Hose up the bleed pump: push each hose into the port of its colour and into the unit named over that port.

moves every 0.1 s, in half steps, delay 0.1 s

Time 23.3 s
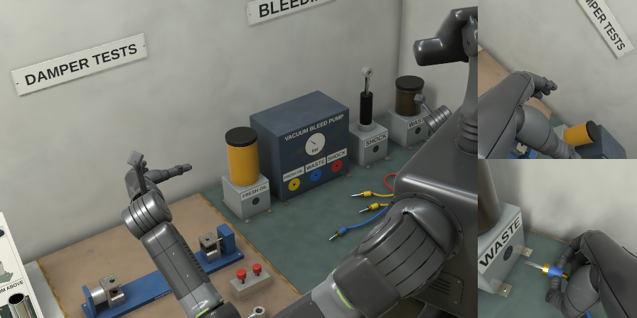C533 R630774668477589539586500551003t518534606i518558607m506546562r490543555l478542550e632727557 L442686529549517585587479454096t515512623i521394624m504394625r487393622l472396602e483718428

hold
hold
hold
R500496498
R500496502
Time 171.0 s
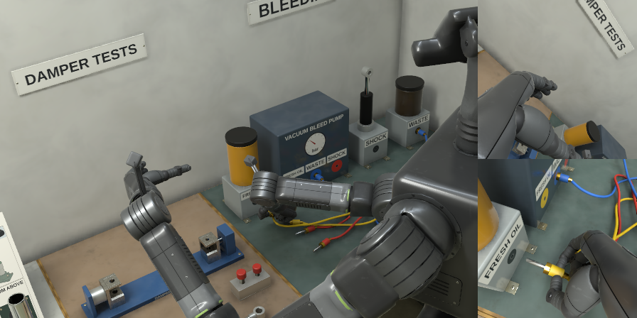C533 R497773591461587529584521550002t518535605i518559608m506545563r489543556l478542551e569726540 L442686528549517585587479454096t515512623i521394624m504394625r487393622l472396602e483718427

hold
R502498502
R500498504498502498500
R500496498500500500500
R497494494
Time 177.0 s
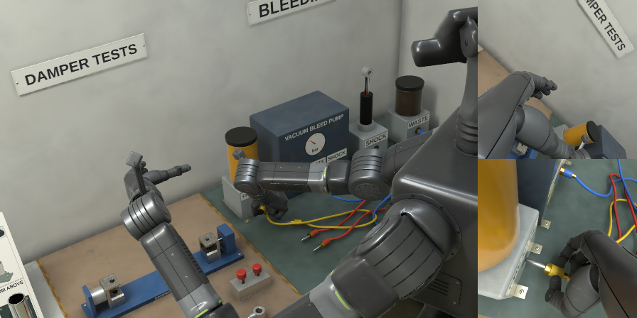C533 R493774595471594518590520539002t519534606i520558607m506545563r489543556l478542551e556711547 L442686528549517585587479454096t515512623i521394624m504394625r487393622l472396602e483719427

R501490506504500502500
R500486504505500505500
R500498496498500500500
hold
hold
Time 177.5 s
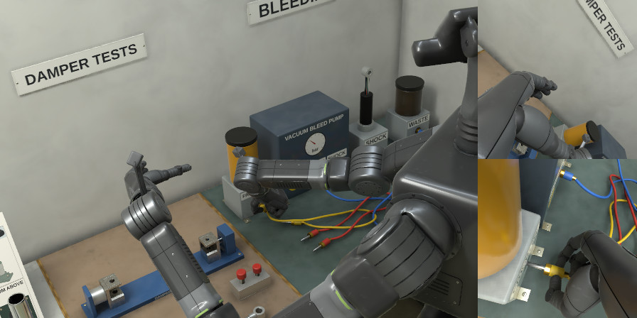C533 R495775596472594518590520538002t518535605i520559607m506545563r489543556l478542551e556710548 L442686529549517585587479454096t515512623i521394624m504394625r487393622l472396602e483719427

hold
hold
hold
R499494492
R501494488
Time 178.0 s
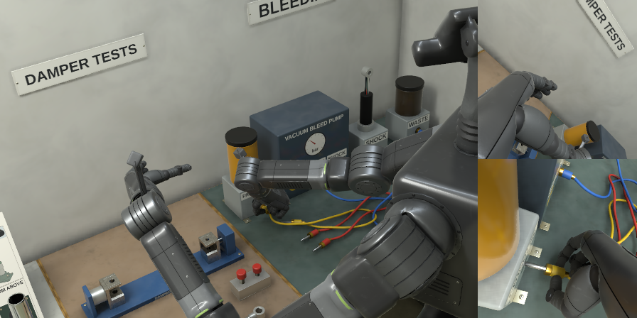C533 R495775596472594518590520538002t520535605i519560608m506545563r489543556l478542551e557711548 L442686529549517585587479454096t515512623i521394624m504394625r487393622l472396602e483719428

R502494486
R510498487
Rt502513493i503482488
hold
hold
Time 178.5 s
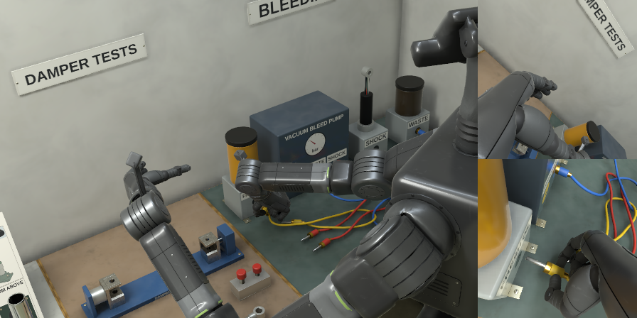C533 R495774593471594518590520539002t520535605i519559607m506545563r489543556l478542551e558713547 L442686528549517585587479454096t515512623i521394624m504394625r487393622l472396602e483719427

Ri504484489
hold
R502498498502498500500
R502502498504494502500
R502504502505490505500
R499506506505486505500
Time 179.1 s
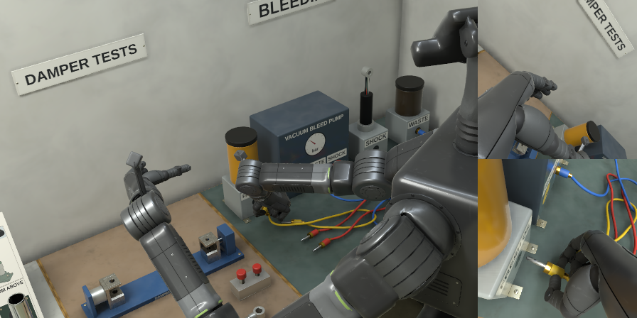C533 R495775593471594519589520541002t520534605i518558607m506545563r489543556l478542551e559714547 L442686528549517585587479454096t515512623i521394624m504394625r487393622l472396602e483719427

R497504510505484505500
R495502509
R497498510502496502500
R497492508502500502500
R501488506504500502500t501514494
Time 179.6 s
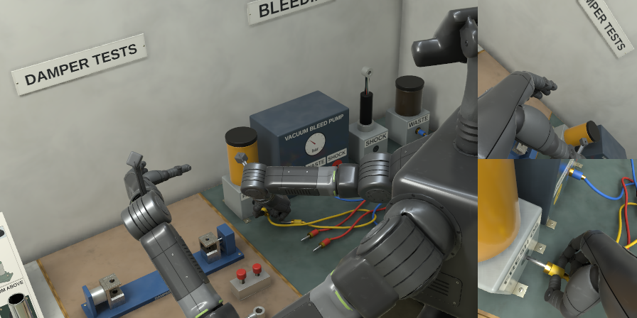C533 R494776595466592519584521549002t520534605i518558607m506545563r489543556l478542551e562716548 L442686528549517585587479454096t515512623i521394624m504394625r487393622l472396602e483719427

R501488508506502503500
R499490508506502503500
R497494508
R502496500500500500500
R502496500500500500500
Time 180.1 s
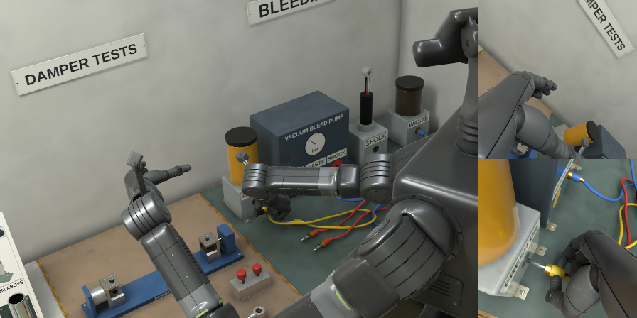C533 R494775596465591522585520549002t518534605i518558607m506545563r489543556l478542551e563717548 L442686528549517585587479454096t515512623i521394624m504394625r487393622l472396602e483718428

hold
hold
hold
hold
R504496500500500502500t502511494i503487492m500501499l500500499
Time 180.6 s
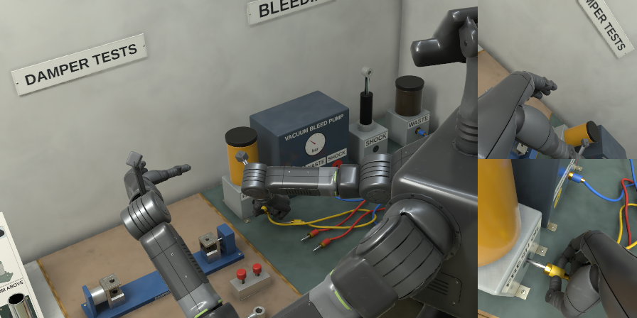C533 R494775596465591522585520549003t518534606i518558607m506545563r489543556l478542551e563717548 L442686529549517585587479454096t515512623i521394624m504394625r487393622l472396602e483719428

R503496506t501507497i502491495m500501498r500501499l500501499
R503496508498500502500t501505498i502493496m500500499l500500499
R503496508496500500500t501507497i502491495
R502496504496500498500t502509496i502489494m500500501r500499500l501499500
Rt502507497i501490495
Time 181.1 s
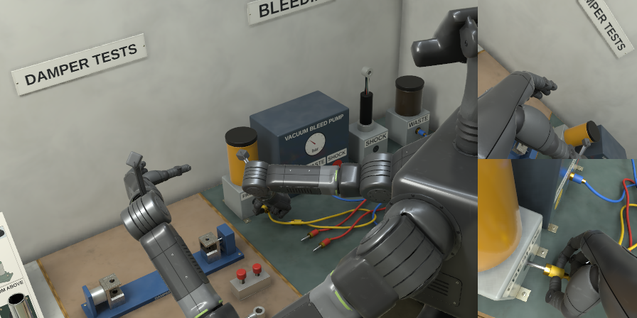C533 R494774597465591520584522549003t518533606i519558607m506545561r490544555l477542550e563716549 L442686528549517585587479454096t515512623i521394624m504394625r487393622l472396602e483719427

R502498498t502509496i501489494l501500501
Rt501506497i500492495
Rt502507496i502491495
Rt502510495i502489494
R500496504496504500500t503512494i503487492
